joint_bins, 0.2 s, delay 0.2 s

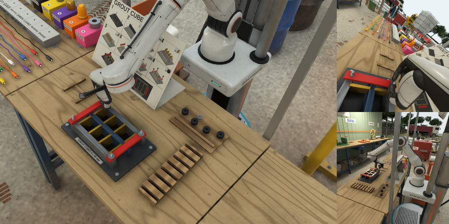R joints -2 34 91 -64 90 102, 622 -120 73, -1 -5 -100, -34 -94 5, 4, tips 25 48 155, 26 83 157, 10 62 97, -14 59 85, -31 57 78. Torso joints 493. Base. Camera 1090 584 1011, -50 -40 -77, -69 72 7

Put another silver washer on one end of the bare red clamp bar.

128 128 128 128 128 128 4 128 126 129 128 129 129 128 128 128 128 128 128 128 128 128 128 128 128 128
